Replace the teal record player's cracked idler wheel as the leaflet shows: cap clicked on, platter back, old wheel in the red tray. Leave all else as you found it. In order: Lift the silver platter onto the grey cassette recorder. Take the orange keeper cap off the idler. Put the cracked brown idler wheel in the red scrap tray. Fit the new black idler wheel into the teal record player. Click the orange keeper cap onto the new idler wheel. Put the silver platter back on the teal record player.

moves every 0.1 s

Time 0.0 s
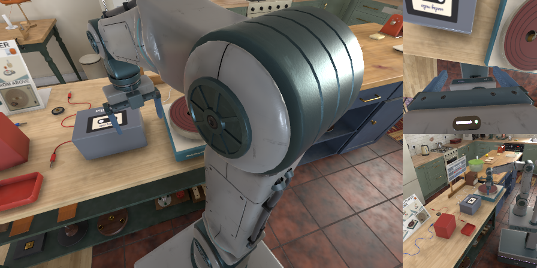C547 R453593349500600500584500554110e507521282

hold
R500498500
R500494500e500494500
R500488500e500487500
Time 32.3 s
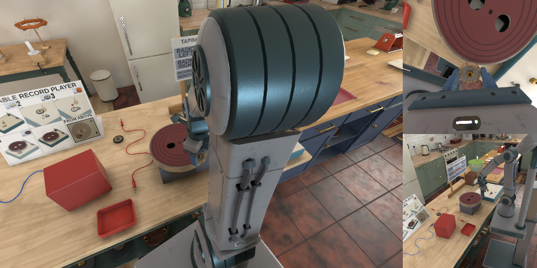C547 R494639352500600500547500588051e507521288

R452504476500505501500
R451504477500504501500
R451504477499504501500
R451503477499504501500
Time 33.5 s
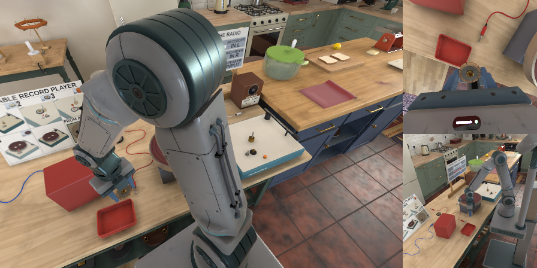C547 R430648321501600500565499576051e486525299

R464532483
R472538486500502501500
R482538491
R490533495500500500500
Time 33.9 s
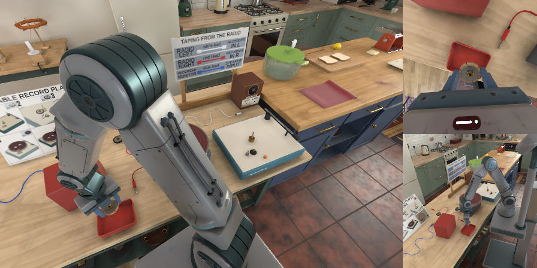C547 R418663315500600500568500574051e469533305

R496524499
R499516500
hold
R501502500
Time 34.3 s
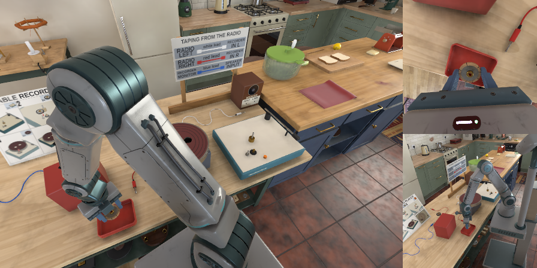C547 R417670315500600500567500574051e462537307

hold
hold
hold
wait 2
R501507500
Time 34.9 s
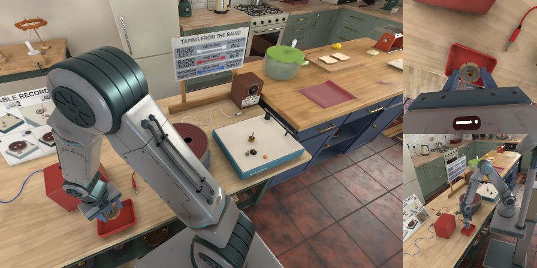C547 R417670315500600500567500574051e462537307

R502514499
R502520499
R501522499
R501519500
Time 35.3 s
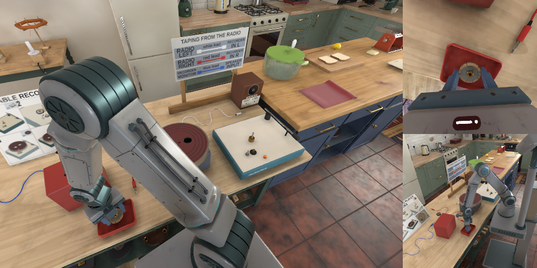C547 R417679315500600500567500574051e456541309

R500514500
R500510500
R500508500
R500505500
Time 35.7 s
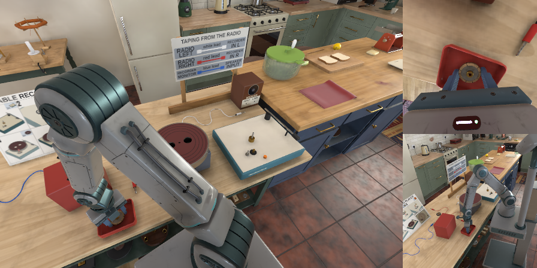C547 R417683315500600500567500574051e452544309

hold
hold
R500501500
R500501500500500500510
R500500500500500500508
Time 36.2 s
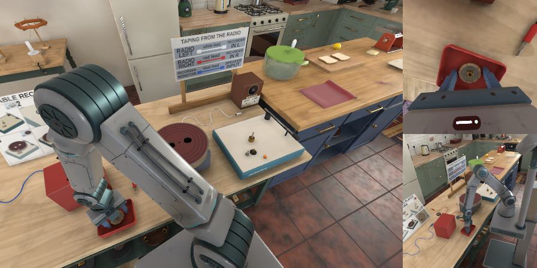C547 R417683315500600500567500574059e452544309

hold
hold
hold
hold
R500491500
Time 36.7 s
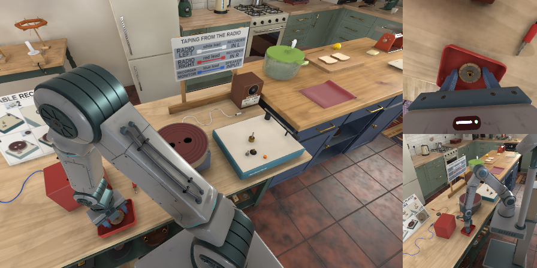C547 R417683315500600500567500574059e452544309

R500481500
R500472500
R500467501
R499458504
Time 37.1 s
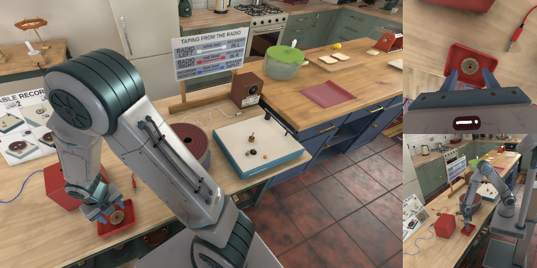C547 R417670315500600500567500574059e461538307

R498451509
R496450516
R493453524500500500509
R490460533
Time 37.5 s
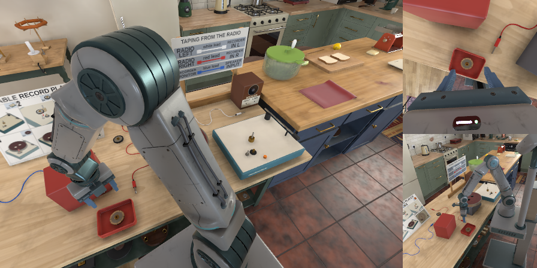C547 R415652321500600500567500574068e474530304

R488467540
R487477547
R486486550
R485493552
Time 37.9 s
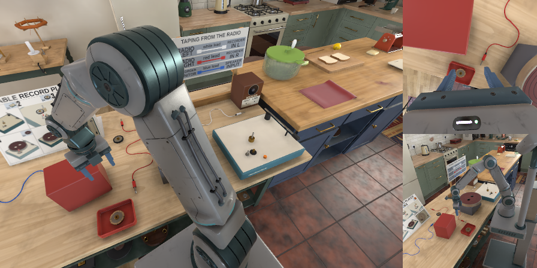C547 R409640343500600500567500574068e475532310

R485498553e488517530
R485500553e487519532
R485501553
R485501553
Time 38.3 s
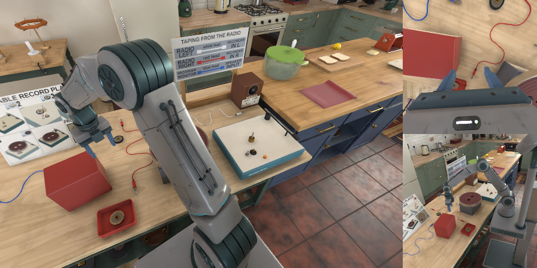C547 R404640362500600500567500574068e469540323

R485502553
R485502553
R485503552
R485507551
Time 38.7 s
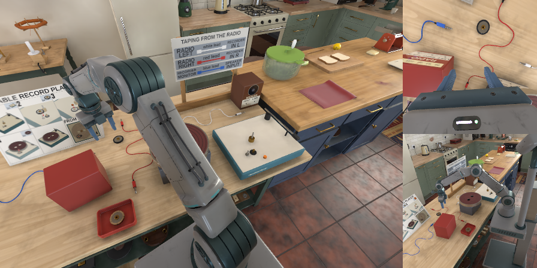C547 R397641388500600499567500574068e463552335

R485513551
R486521548
R487529543
R490538534
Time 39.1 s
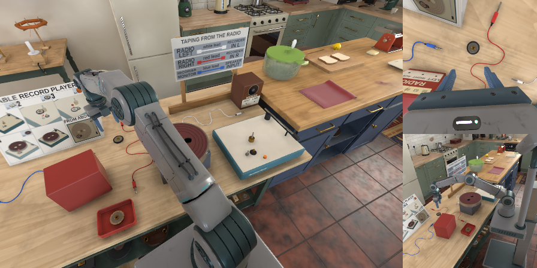C547 R391651407500600499567500574068e455573347

R492544526
R495542516
R497536508
R498525503
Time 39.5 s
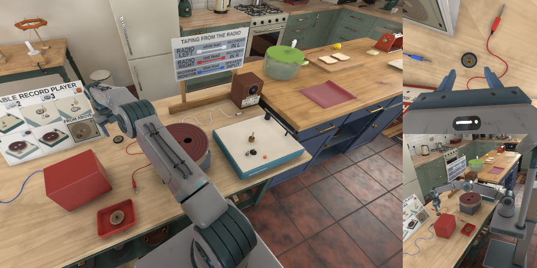C547 R389668413500600499567500574068e450591353

R499517501
R500508501
R500502500
hold
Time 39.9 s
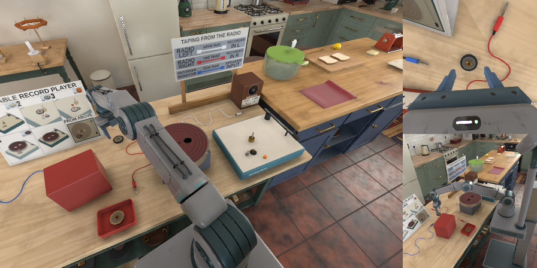C547 R389671414500600500567500574068e450593353

hold
hold
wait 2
R499506501
R498513501
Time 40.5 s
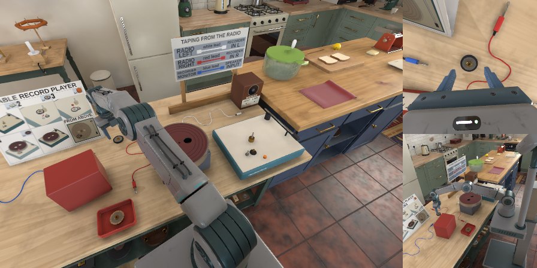C547 R389673414500600500567500574068e449594353

R497518501
R497519501
R498518501
R499517501
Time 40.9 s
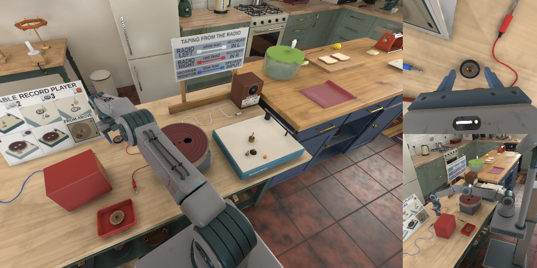C547 R388680414500600500567500574068e448601353

R500513500
R500509500
R500505500
hold
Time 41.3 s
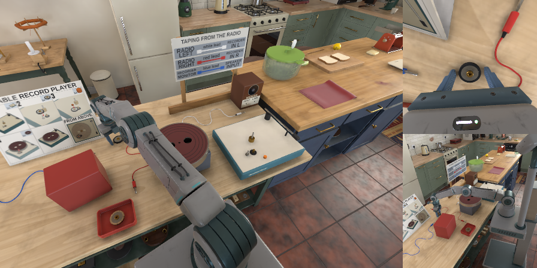C547 R388684414500600500567500574068e448603354

hold
R500500500500500500460
R500500500500500500460
R500500500500500500460
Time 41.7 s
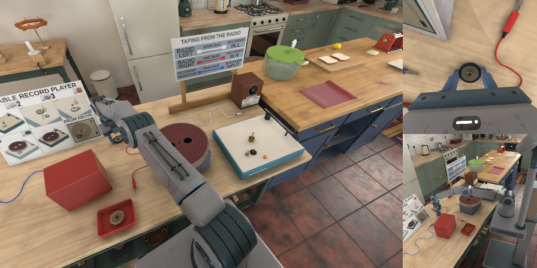C547 R388684414500600500567500574051e448604354

R500500500500500500490
R500500500500500500490
R500500500500500500490
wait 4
R500491500
R501480500
R502468499
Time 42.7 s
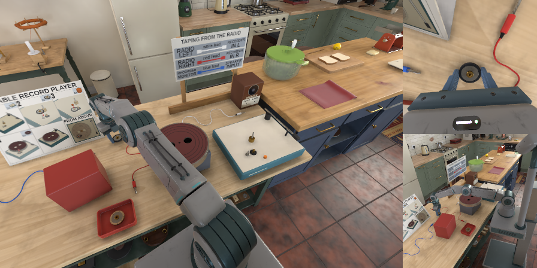C547 R388680414500600500567500574051e448601353

R504459498
R509453497
R515450497
R523452495
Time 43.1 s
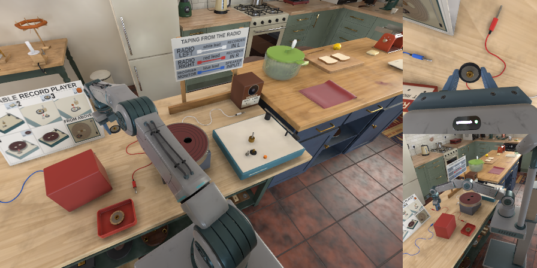C547 R391661413500600500567500574051e452585352

R530457492500498500500
R538464491500497500500
R544471490500496500500
R548479490499495499500
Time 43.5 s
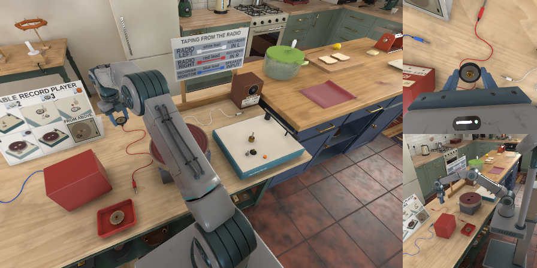C547 R407646410499600501564500577051e465563347

R550486489499495499500e537464490
R552492489500496500500
R553495489500496500500
R552496488499496500500
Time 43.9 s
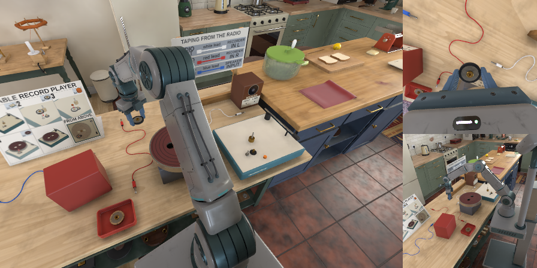C547 R429642405499600501559500581051e480548342

R552496488499496499500
R553496489500496499500
R553496489500496500500
R553497489500496500500
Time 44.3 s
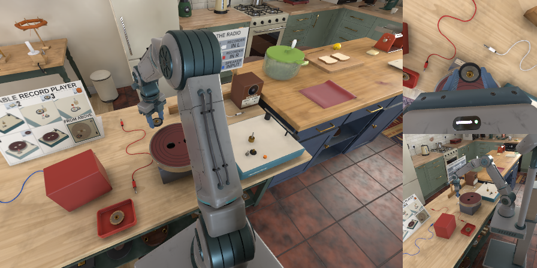C547 R448640400500600500555500584051e493539335

R553497489500496499500
R552496488500496499500
R552496488499497500500
R553497489499496500500
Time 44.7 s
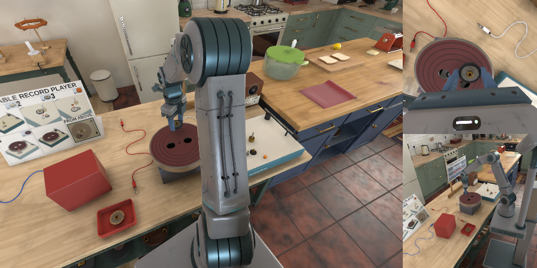C547 R473639394500600500549500587051e503532327

R553497489500496499500
R552497488500496499500
R552496488500496500500
R553497489500496500500
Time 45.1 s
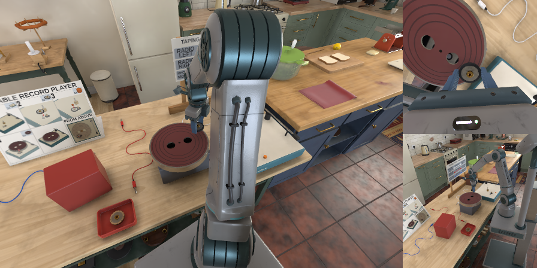C547 R496638389500600500544500590051e510529319

R554497489500496500500
R553497489500497499500
R553497489500497499500
R553498488499496499500
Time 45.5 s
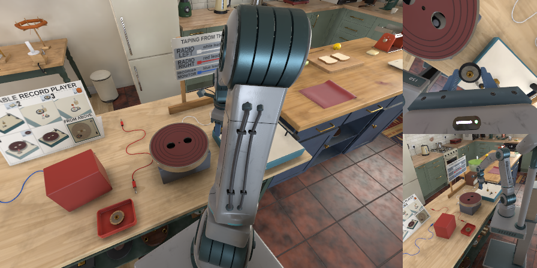C547 R516637385500600500540500592051e516527313

R552499489500495500500
R551503489500495500500
R549508489500496500500
R540516491500497499500
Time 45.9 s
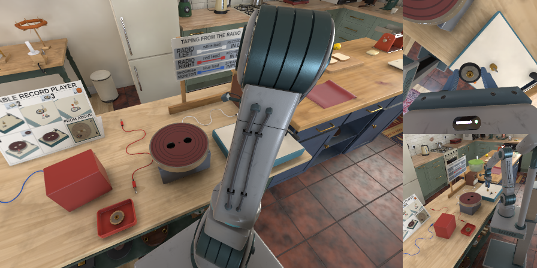C547 R540638379499600500532500595051e522527311

R528520494
R515518497
R506513499
R501507499
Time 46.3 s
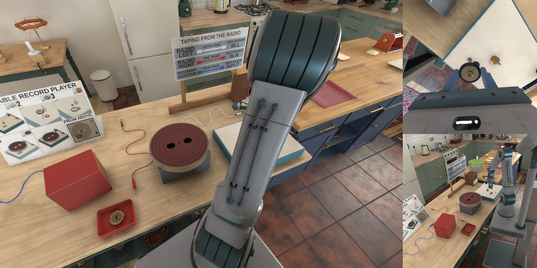C547 R548645377500600500531500595051e526529315

R499503500
hold
hold
R500499500
hold
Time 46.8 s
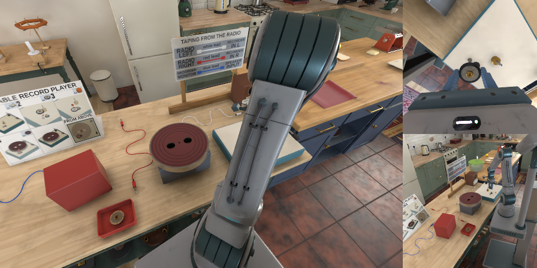C547 R548646377500600500531500595051e526529315

hold
hold
R500509500
R500519500
R500527500
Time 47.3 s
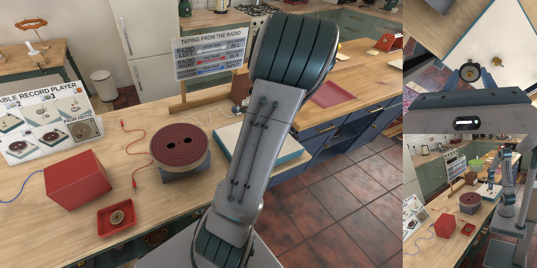C547 R548650377500600500531500595051e527530318

R500529499
R500524499
R500516500
R500512500
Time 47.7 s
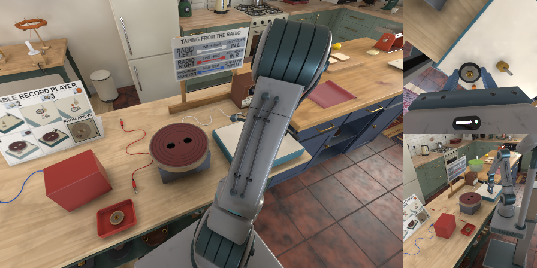C547 R548660377500600500531500595051e530534324

R500512499
R500512500
R500511500
R500510499
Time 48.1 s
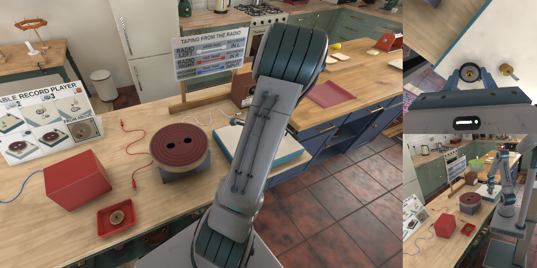C547 R548664377500600500531500595051e531536327

R500509499
hold
hold
hold
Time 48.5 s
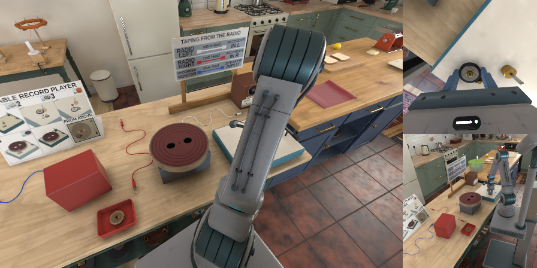C547 R548667377500600501531499595051e532537329

R499500499500500500513
hold
hold
R500500501
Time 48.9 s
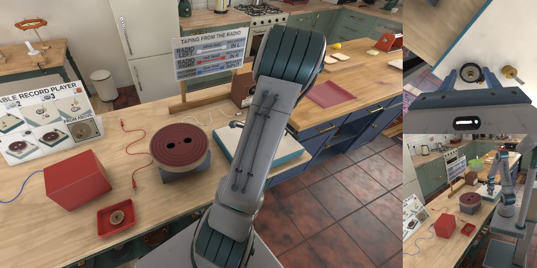C547 R548667377500600501531499595064e532537329

hold
hold
hold
R500492500
R501484500500500500468
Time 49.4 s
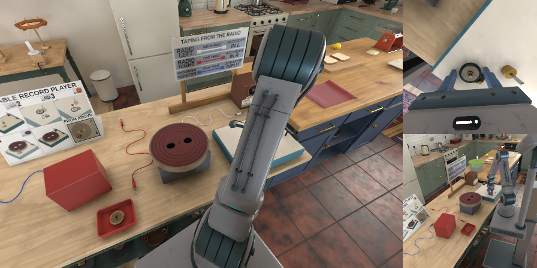C547 R548667377500600500531500595064e532536328

R506477499
R513476497
R526481495
R536488493
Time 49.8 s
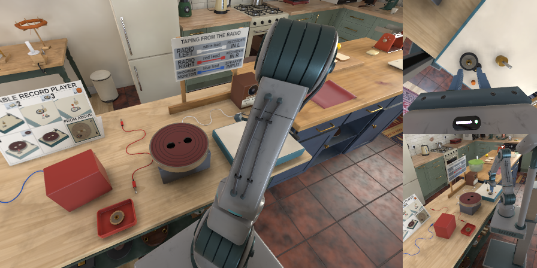C547 R554657376500600501531499595032e532533322

R537496493
R530502494499500500500
R519506496
R509508498
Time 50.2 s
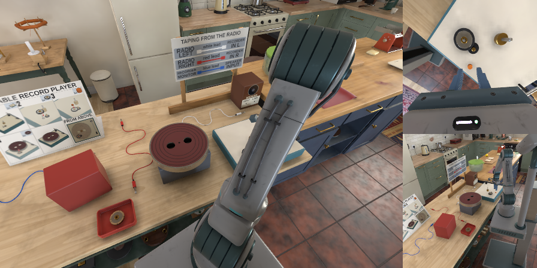C547 R566657373500600500531500595032e537534321

R503505500
hold
R500500500
hold
hold
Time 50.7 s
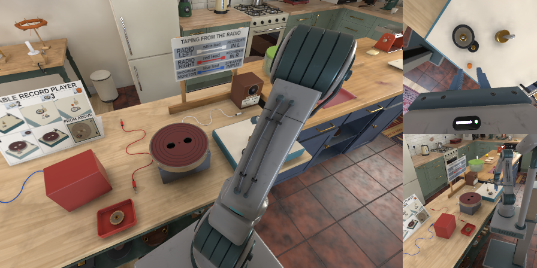C547 R567658373500600500531500595032e538535322

hold
hold
R500508500
R500515499
R500519499
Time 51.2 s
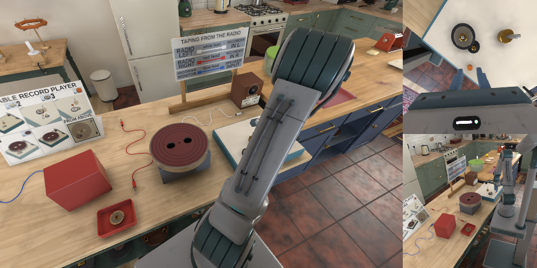C547 R567663373500600500531500595032e539536323

R500517500
R499515499
R500512499
R500507500
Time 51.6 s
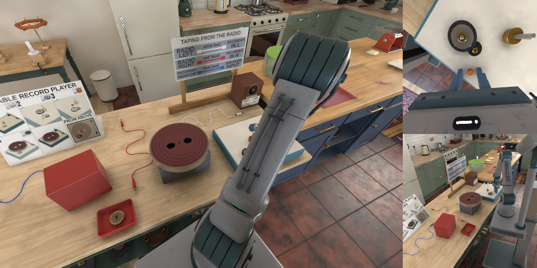C547 R567668373500600500531500595032e542539327

R500502500
hold
R500500500500500500468
hold
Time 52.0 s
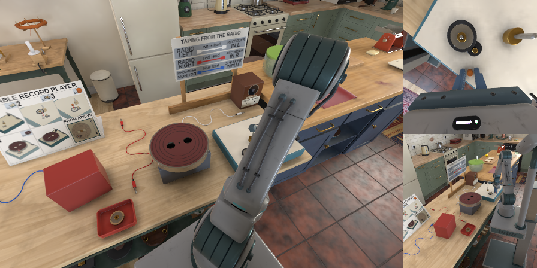C547 R567669373500600500531500595014e542540327

hold
hold
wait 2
R500492500
R498484500
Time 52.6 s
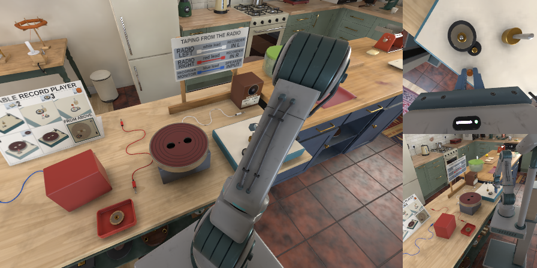C547 R567668373500600500531500595014e541539327

R491476502
R482473504
R472475507
R466482508
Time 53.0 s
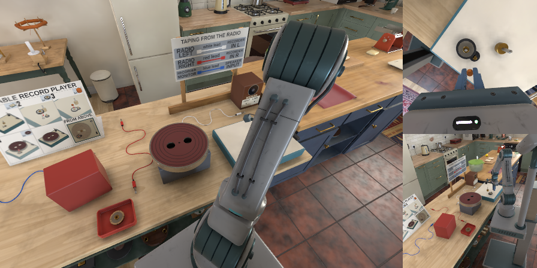C547 R558656375500600500531500595014e534534322

R468490507
R474497506
R483503504
R492506502
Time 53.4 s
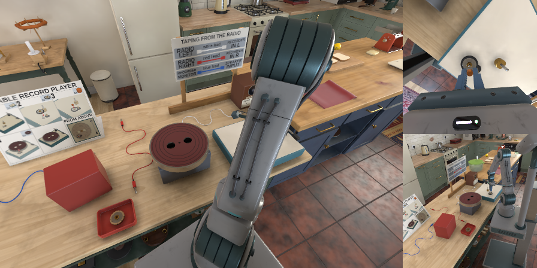C547 R549655377500600500531500595014e529532321

R497505501
hold
hold
hold
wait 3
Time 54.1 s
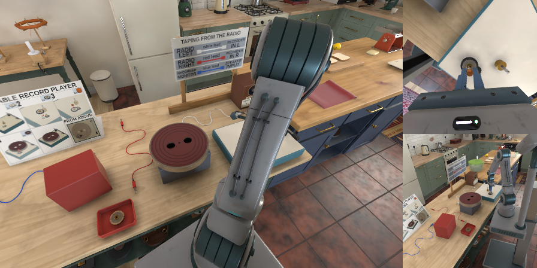C547 R548656378500600500531500595014e529533322

R501506499
R501511499
R500511499
R500508499
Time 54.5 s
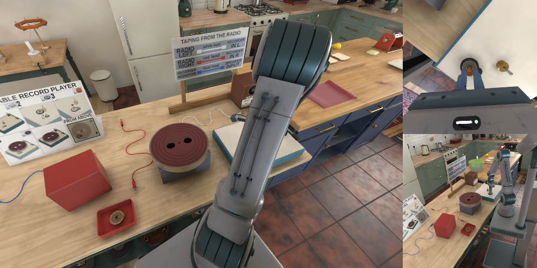C547 R548660377500600500531500595014e530534324

R500507499
R500507500
R500507500
R500507500
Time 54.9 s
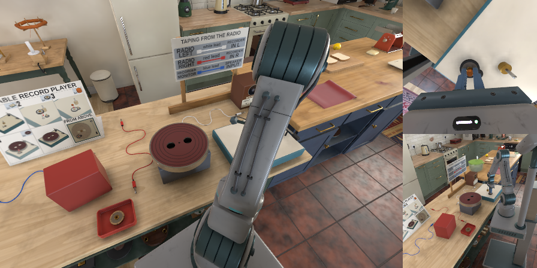C547 R548662377500600500531500595014e531535326

R500507499
R500506499
R501506499
hold
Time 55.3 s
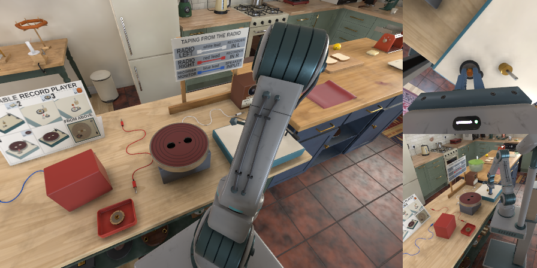C547 R549663378500600500531500595014e532535327

hold
R501504499
R501502499
R501501499
R501499499
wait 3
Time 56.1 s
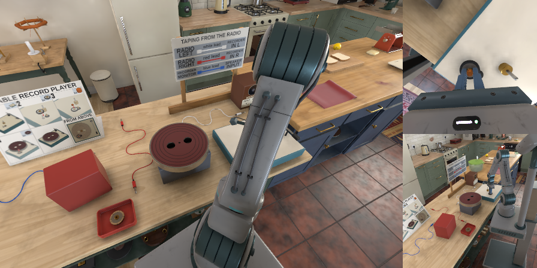C547 R548663377500600500531500595014e531535326

R500500500500500500518
hold
hold
R500500500
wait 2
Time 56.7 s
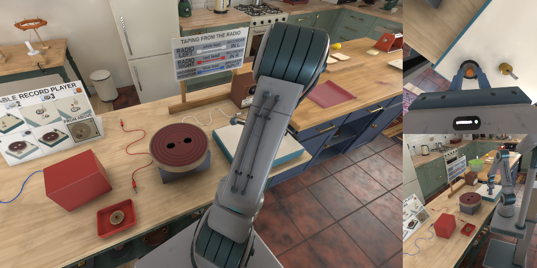C547 R548663377500600500531500595032e531535326

R499491500
R498480500
R492470500
R485466500500501500528
